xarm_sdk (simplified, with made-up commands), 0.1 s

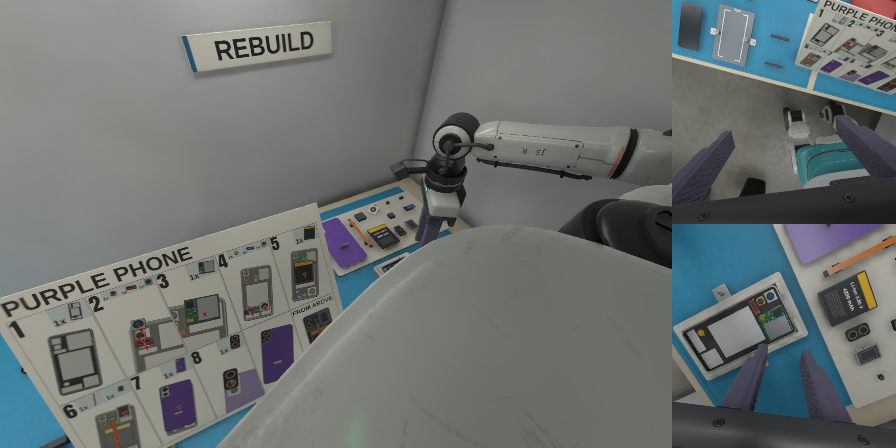R 241 -520 82, 0 2 -100, 54 -84 -2, 41. L 329 176 509, 0 0 -100, 0 -100 0, 128. Base. Head -51 44. Camera 122 -64 562, 45 -56 -69, -78 -63 0
right.set_servo_cartesian([241.5, -520.4, 82.2, -179.0, -0.3, 32.5])
right.set_gripper_position(273)
left.set_servo_cartesian([328.7, 176.2, 509.3, -180.0, 0.0, 0.0])
left.set_gripper_position(850)
base.move(0.0, 0.0, 0.0)
head.move(-51.0, 44.0)

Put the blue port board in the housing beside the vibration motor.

right.set_servo_cartesian([277.1, -572.4, 82.2, -179.6, 0.0, 14.5])
left.set_servo_cartesian([328.5, 176.4, 509.3, -179.9, 0.0, 0.0])
